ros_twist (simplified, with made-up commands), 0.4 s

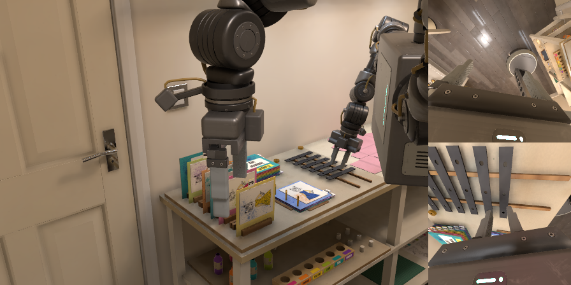R 206 -523 851, 26 6 -96, -87 44 -21, 31. L 383 501 1247, 0 0 -100, 0 -100 0, 110. Base. Camera 258 1029 1521, 25 -90 -35, -97 -25 -4

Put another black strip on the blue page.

right_twist: {linear: {x: -0.030, y: -0.029, z: -0.025}, angular: {x: -0.05, y: 0.48, z: -0.44}}
right_gripper: {position: 0.031}
left_twist: {linear: {x: 0.000, y: 0.000, z: 0.000}, angular: {x: 0.00, y: 0.00, z: 0.00}}
left_gripper: {position: 0.110}
cmd_vel: {linear: {x: 0.000, y: 0.000}, angular: {z: 0.000}}
